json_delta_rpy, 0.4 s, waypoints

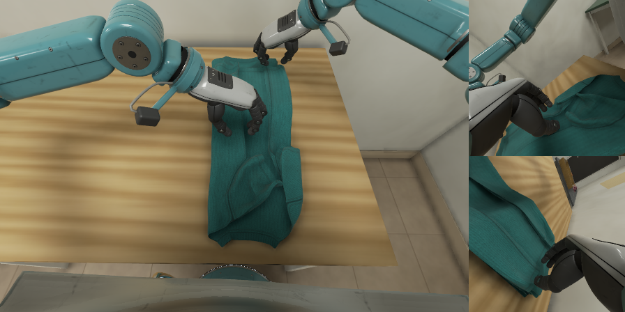R 667 -78 917, 38 -9 -92, 6 100 -7, 29, tips 15 25 124, 21 69 125, 4 69 125. L 425 6 934, 1 -14 -99, -14 98 -15, 30, tips 15 -24 124, 21 -69 126, 4 -69 125. Base. Camera 168 3 1268, 51 2 -86, 5 -100 0

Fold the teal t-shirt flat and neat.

{"right": {"position": {"x": 3.2, "y": 9.3, "z": -20.2}, "rotation": {"roll": 0.0, "pitch": -0.4, "yaw": -0.3}, "grip": 0.31, "thumb": {"thumb_x": 0.1, "thumb_y": -0.3, "thumb_z": 0.0}, "index": {"index_x": 0.0, "index_y": 0.2, "index_z": 0.0}, "middle": {"middle_x": 0.1, "middle_y": 0.6, "middle_z": -0.1}}, "left": {"position": {"x": 6.1, "y": -92.9, "z": -53.1}, "rotation": {"roll": -2.7, "pitch": -0.6, "yaw": -4.9}, "grip": 0.32, "thumb": {"thumb_x": 0.2, "thumb_y": 0.4, "thumb_z": 0.0}, "middle": {"middle_x": 0.0, "middle_y": -0.3, "middle_z": 0.0}}}
